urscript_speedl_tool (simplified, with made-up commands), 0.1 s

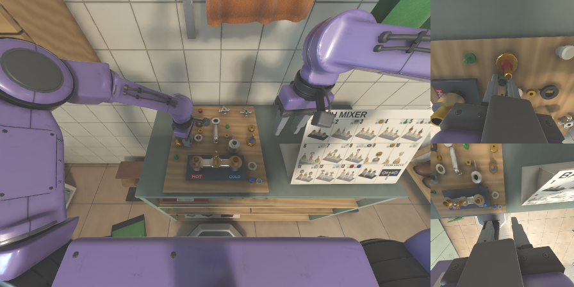R 189 337 265, 0 100 0, 99 0 10, 40. L -119 588 390, 1 100 0, 21 0 98, 20. Base. Head 0 57. Camera 628, 0 84 54, 100 0 0

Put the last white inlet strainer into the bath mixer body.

right: speedl(in_tool([-0.045, -0.045, 0.237, -0.01, -0.01, -1.08]), a=5)
right: rq_move(169)
left: speedl(in_tool([-0.061, -0.051, -0.085, 0.00, -0.01, 1.16]), a=5)
left: rq_move(231)
set_base([0.000, 0.000, 0.00])
set_head([0.00, 0.00])
